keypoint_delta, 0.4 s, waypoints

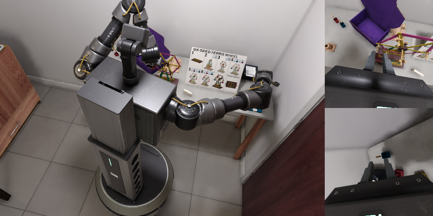R 721 1106 1073, 50 66 57, -14 71 -69, 30. L -13 977 1062, 5 78 62, 97 10 -21, 20. Base. Camera 1174, 4 80 60, 100 -5 0

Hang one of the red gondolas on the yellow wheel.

R500499499 L495528509494500502503501500 B500500500
